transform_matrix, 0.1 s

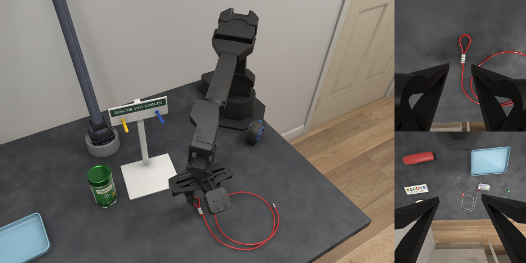R 301 -470 320, -4 -1 -100, -1 100 -1, 66. L 365 139 61, -2 -1 -100, 14 99 -1, 34. Camera 786 -118 774, -62 37 -69, 50 87 1
right matrix: -0.999 -0.014 -0.037 0.301 -0.014 1.000 -0.013 -0.470 0.037 -0.013 -0.999 0.320; gripper: 0.066
left matrix: -0.990 0.137 -0.022 0.365 0.137 0.991 -0.011 0.139 0.021 -0.014 -1.000 0.061; gripper: 0.034

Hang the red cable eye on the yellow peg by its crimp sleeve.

left matrix: -0.990 0.137 -0.021 0.365 0.138 0.990 -0.011 0.139 0.020 -0.013 -1.000 0.059
